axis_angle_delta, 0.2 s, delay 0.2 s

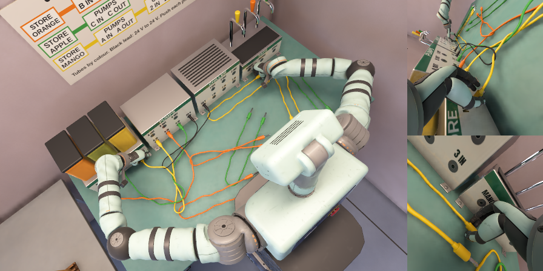R 530 -358 16, 4 -10 -99, 100 -4 4, 19, tips 13 23 104, 18 55 105, 4 54 105. L 547 300 50, 17 -1 -99, 1 100 -1, 24, tips 11 -21 104, 18 -57 105, 3 -57 106. Base. Camera 45 238 1104, 36 -17 -92, -64 -76 -10

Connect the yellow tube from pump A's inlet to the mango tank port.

right position: 0.5 0.0 -0.3; rotation: 0.08 0.95 0.29 1.9; gripper: 2.5; thumb: 0.0 0.0 0.0; index: 0.0 0.0 0.0; middle: 0.0 1.2 0.2
left position: -0.6 0.0 -0.2; rotation: -0.15 0.93 0.33 0.2; gripper: 2.2; thumb: 0.2 -0.1 0.0; index: 0.0 0.1 0.0; middle: 0.0 0.0 0.0
base: 0.0 0.0 0.0
